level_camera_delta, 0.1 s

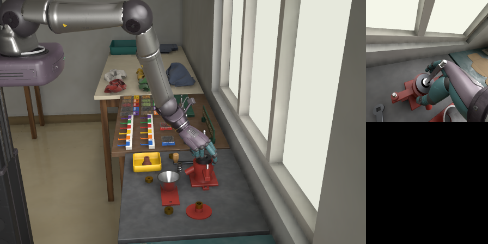R 76 654 1252, 18 96 22, 77 0 -63, 78, tips 15 1 125, 24 92 125, 6 97 125, -10 40 60, -22 40 54. Base. Camera 751, 0 38 92, 100 0 0

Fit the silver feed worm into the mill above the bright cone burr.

R498495498500500500498t500500500i500500500m500496500r500500504l500500503 B500500500
